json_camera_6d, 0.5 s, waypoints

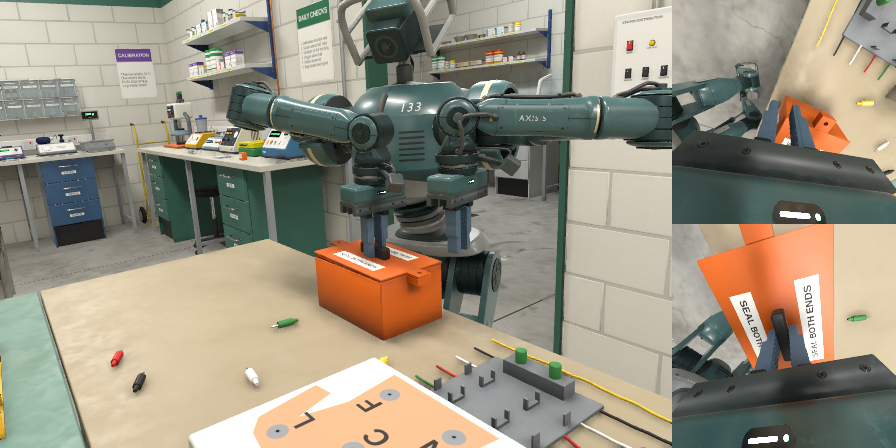R 70 45 905, 5 97 26, -83 18 -53, 15. L 205 33 844, 7 97 24, -71 22 -67, 17. Base. Camera 383, -7 -97 -24
{"right": {"position": [0.070, 0.045, 0.905], "rotation": [0.557, 0.187, -0.809, -0.829, 0.182, -0.529], "gripper": 0.015}, "left": {"position": [0.205, 0.033, 0.844], "rotation": [0.703, 0.117, -0.702, -0.707, 0.218, -0.673], "gripper": 0.017}, "base": [0.000, 0.000, 0.000]}

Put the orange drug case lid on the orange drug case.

{"right": {"position": [0.068, 0.049, 0.905], "rotation": [0.556, 0.166, -0.814, -0.827, 0.204, -0.523], "gripper": 0.000}, "left": {"position": [0.205, 0.033, 0.844], "rotation": [0.703, 0.117, -0.701, -0.707, 0.218, -0.673], "gripper": 0.017}, "base": [0.000, 0.000, 0.000]}
